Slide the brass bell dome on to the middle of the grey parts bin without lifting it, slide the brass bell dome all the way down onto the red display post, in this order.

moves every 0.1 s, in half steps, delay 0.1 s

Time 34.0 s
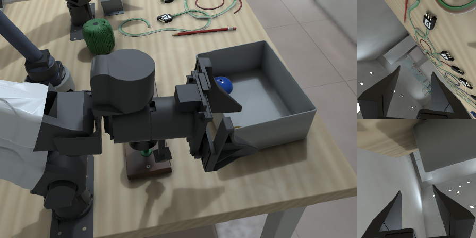C548 R520592331597517518483493598075 L475595477594533504475562574075

hold
R514492503500500508500
R532478509499500518500
R545464514497500528500
R539466521497498536500
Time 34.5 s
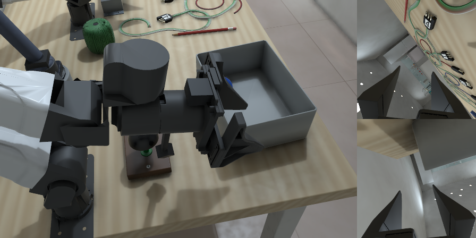C548 R523591332595524518483493598075 L475595477594533504475562574075

R531478529497496540500
R527484537496494542500
R526488545496492542500
R524492547496492542484
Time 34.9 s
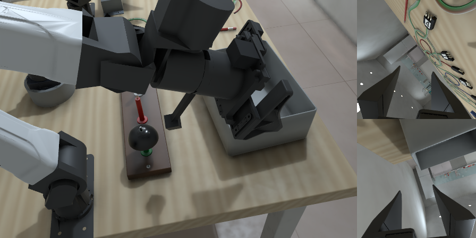C548 R529587338586548520482491598075 L475595477594533504475562574075

R518498545493494540500
R512504548492494542471
R504510548492494542500
R500514546490494540487
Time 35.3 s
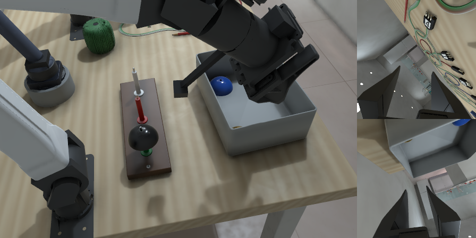C548 R532587347569569522479489597046 L475595477594533504475562574075

R494518542488496540500
R490520542488496540491
R487520538486496541500
R485522531484496541497
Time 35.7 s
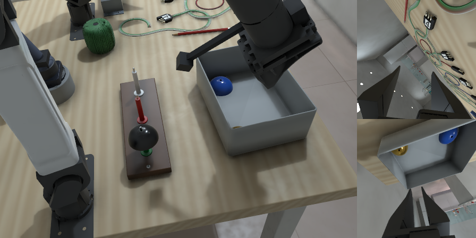C548 R531590355547586519478490597024 L475595477594533504475562574075

R483522525481496539500
R483524517481498539500
R482524513481498537500
R484522507481498535500
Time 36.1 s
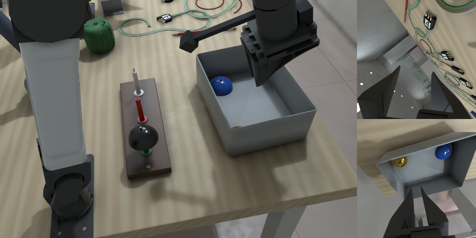C548 R527594359524597511478495597021 L475595477594533504475562574075

R486518505483498529500
R490514502487500521500
R494510500490502512500
R498506500494502508500
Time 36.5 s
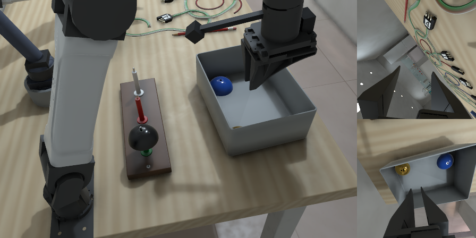C548 R525597360507600502477500597021 L475595477594533504475562574075

hold
R502504502498500502500
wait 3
R491516470494496498500
R480532443490492496500
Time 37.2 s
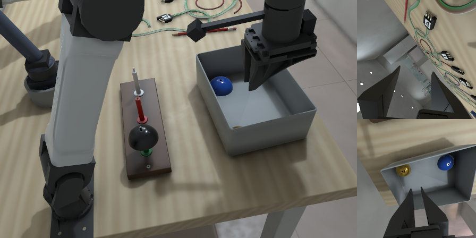C548 R525597359505600501477500597021 L475595477594533504475562574075

R471554433488490496500
R476566443490494496500
R485570461492496496500
R489566478496498500500
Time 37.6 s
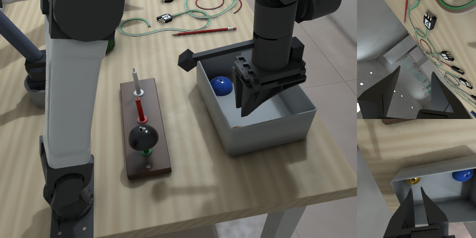C548 R521607350506600495473507596021 L475595476594533504475562574075

R496552488498500500500
R500540494
R504526508
R509518522498500502503
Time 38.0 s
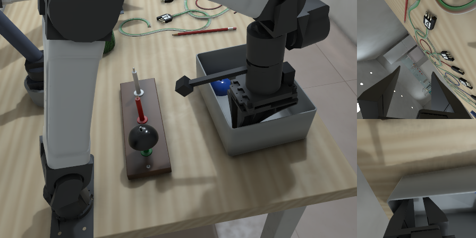C548 R520616348507600494472508596021 L475595477594533504475562574075

R518518541
R526518563
R529520579504500500500
R529522585510500500500
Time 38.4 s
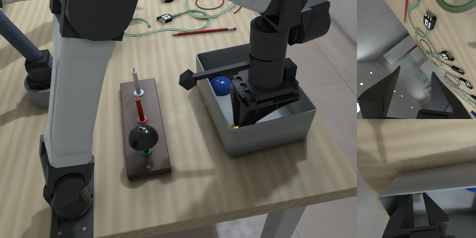C548 R521616353505600491472510596024 L475595477594533504475562574075

R527522585514502501500
R525520585516502503503
R521520577514500503500
R514522566
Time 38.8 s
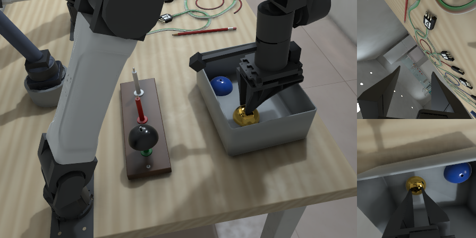C548 R525616365505600496473506596026 L475595477594533504475562574075

R510522546508500504500
R505518530
R505496516508500500500
R504474506508500496527
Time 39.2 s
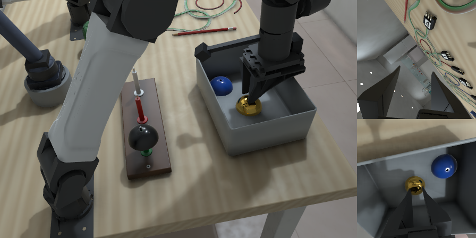C548 R527615371504600498472503596027 L475595477594533504475562574075

R506470500508500490500
R506470496507500486528
R506474492507500484500
R506478492505500486504
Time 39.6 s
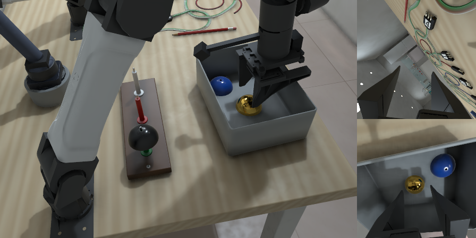C548 R528614370507600500472502596066 L475595477594533504475562574075

R506486492504500490500
R504492490
hold
hold
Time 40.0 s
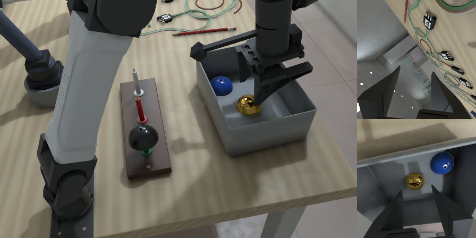C548 R528612370513599502472501596070 L475595477594533504475562574075

R504492496
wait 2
R508520496
R512548494500502498500
R510554494500502500500
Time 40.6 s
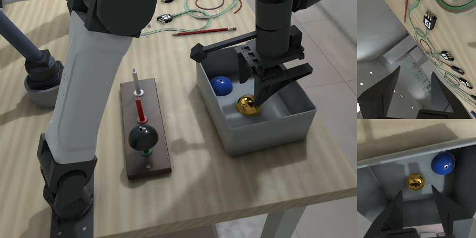C548 R528613369513599502472501596070 L475595477594533504475562574075

R506544492
R500534492
R496530492
hold
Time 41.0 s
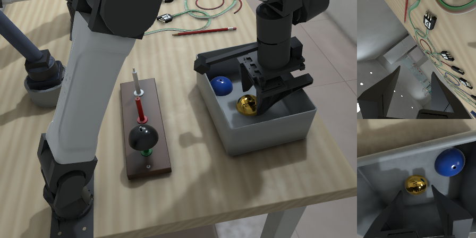C548 R530619369514599503473501596070 L475595477594533504475562574075

hold
hold
R500512494498500502460
R500510494498500502460
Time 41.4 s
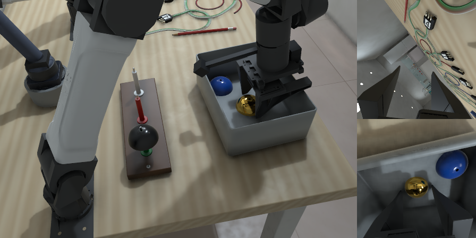C548 R530620369514599503473501596070 L475595477594533504475562574075

R500510496498500502460
R500510496498500502490
R500508496498500502490
R500508494498500502490
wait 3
R502492498500500500500
R504476500502500496500
R506470500
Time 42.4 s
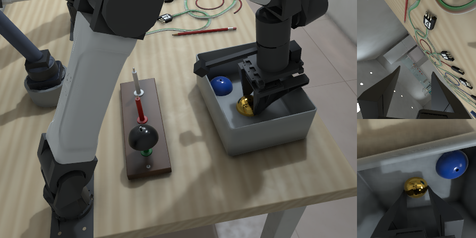C548 R530620369514599503473501596052 L475595477594533504475562574075

R508464500
R506448504504500492500
R502430506504500488500
R496402502505500484500
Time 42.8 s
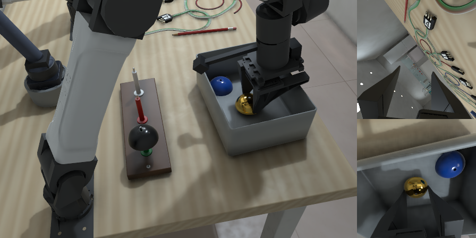C548 R529616369514599503473501596052 L475595477594533504475562574075

R484384499505500480500
R456388494503500484500
R426408489
R399444482500500498500
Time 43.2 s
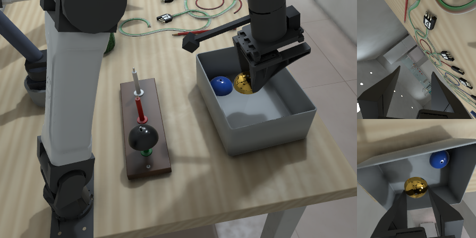C548 R526600369522597505473501596052 L475595477594533504475562574075

R381476476496502504500
R377494475494502508500
R375500473496502508500
R377502473496500506500
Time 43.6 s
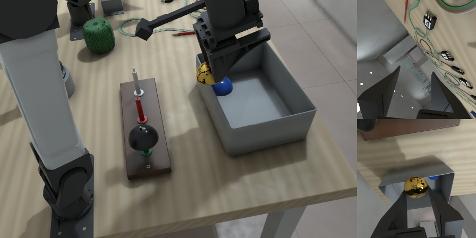C548 R506593366521598505473501596052 L475595477594533504475562574075

R377504473496500506500
R381504478496500508500
R391508480498502508500
R427516487
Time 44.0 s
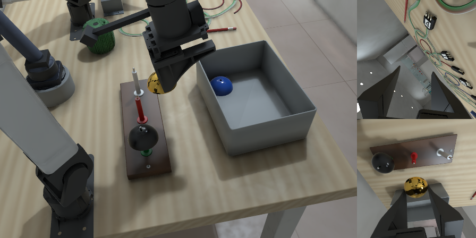C548 R481594362515599504473500596052 L475595477594533504475562574075

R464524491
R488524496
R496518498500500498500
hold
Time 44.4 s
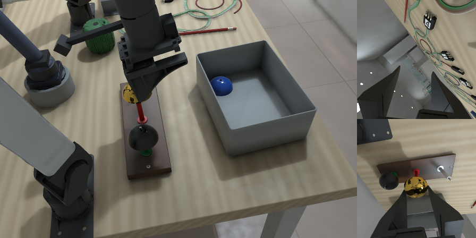C548 R475597361513599503473501596052 L475595477594533504475562574075

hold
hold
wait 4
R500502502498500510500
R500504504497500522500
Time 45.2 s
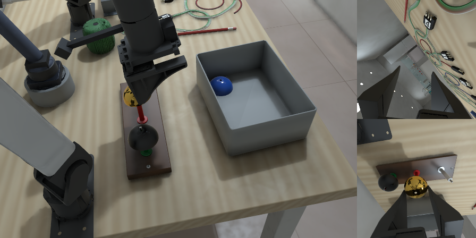C548 R475598361514599503473501596052 L475595477594533504475562574075

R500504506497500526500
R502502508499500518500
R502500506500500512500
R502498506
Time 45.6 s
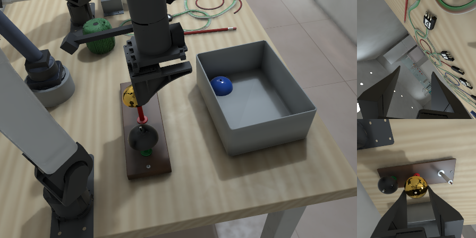C548 R474600361501600501473499596052 L475595477594533504475562574075

hold
hold
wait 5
R500512500
R500524498
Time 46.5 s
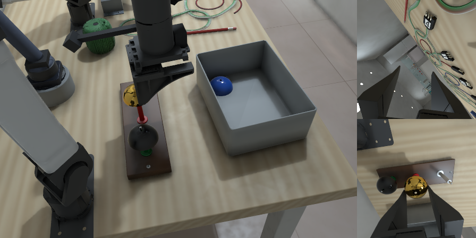C548 R474600361499600501473499596052 L475595477594533504475562574075

R498532496
R496532496498500504500
R496530498
R498526498
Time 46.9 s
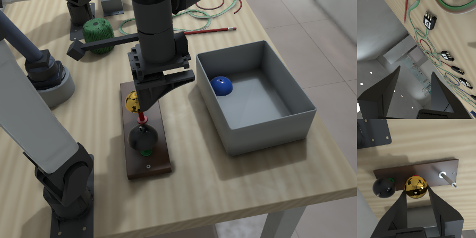C548 R474604361499600501473499596052 L475595477594533504475562574075

R500522500
R500516500
hold
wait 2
R500508500500500502516
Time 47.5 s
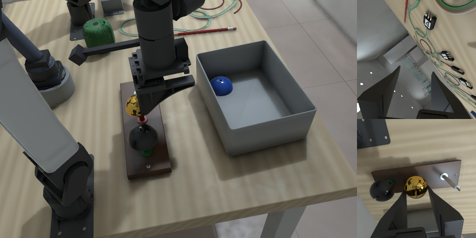C548 R474607361498600501473499596052 L475595477594533504475562574075

R500500500
R500470502502500500500
R502436504504500496500
R506418510507500484500
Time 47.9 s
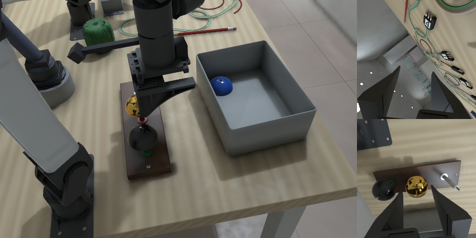C548 R474604361497600500473500596068 L475595477594533504475562574075

R508420510511500470503
R504430506511500464500
R502438502511502466500
R502450500507502474500
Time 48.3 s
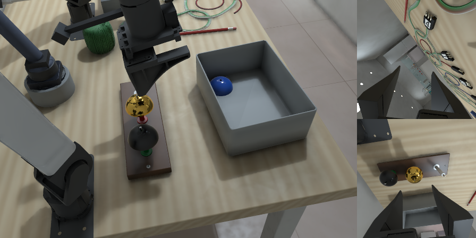C548 R475591362515599506473499596071 L475595477594533504475562574075

R502464498505500480500
R502476498504500488500
R502482498504500492500
hold
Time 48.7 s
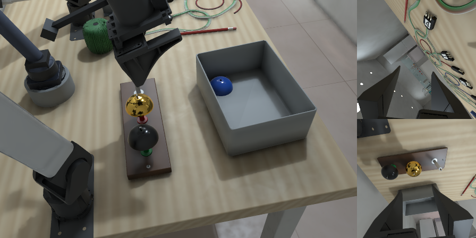C548 R475586362525597508473499596071 L475595477594533504475562574075

hold
hold
hold
hold
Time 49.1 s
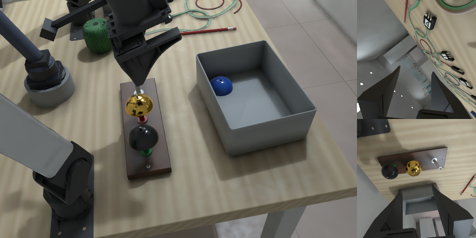C548 R475586362525596509473498596071 L475595477594533504475562574075

hold
hold
hold
hold
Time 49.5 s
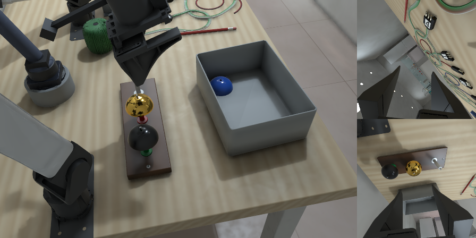C548 R475586362525596509473498596071 L475595477594533504475562574075

done
